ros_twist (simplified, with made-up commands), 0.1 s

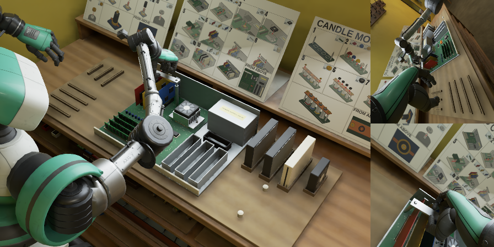R 667 42 121, -2 -1 -100, 100 -2 -2, 7, tips 18 32 106, 19 63 108, 6 45 63, -10 42 56, -22 42 51. L 428 308 204, 36 9 -93, -36 93 -5, 30, tips 14 -24 124, 24 -69 125, 7 -70 125, -10 -40 66, -21 -39 60. Base. Camera -251 -771 1026, 58 45 -68, 61 -79 0

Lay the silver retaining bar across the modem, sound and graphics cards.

right_twist: {linear: {x: 0.009, y: 0.002, z: -0.027}, angular: {x: 0.00, y: 0.00, z: 0.00}}
right_gripper: {position: 0.000}
right_thumb: {thumb_x: 0.000, thumb_y: 0.000, thumb_z: 0.000}
right_index: {index_x: 0.000, index_y: 0.000, index_z: 0.000}
right_middle: {middle_x: 0.000, middle_y: 0.000, middle_z: 0.000}
right_ring: {ring_x: 0.000, ring_y: 0.000, ring_z: 0.000}
right_little: {little_x: 0.000, little_y: 0.000, little_z: 0.000}
left_twist: {linear: {x: 0.000, y: 0.000, z: 0.000}, angular: {x: 0.00, y: 0.00, z: 0.00}}
left_gripper: {position: 0.030}
left_thumb: {thumb_x: 0.000, thumb_y: 0.000, thumb_z: 0.000}
left_index: {index_x: 0.000, index_y: 0.000, index_z: 0.000}
left_middle: {middle_x: 0.000, middle_y: 0.000, middle_z: 0.000}
left_ring: {ring_x: 0.000, ring_y: 0.000, ring_z: 0.000}
left_little: {little_x: 0.000, little_y: 0.000, little_z: 0.000}
cmd_vel: {linear: {x: 0.000, y: 0.000}, angular: {z: 0.00}}
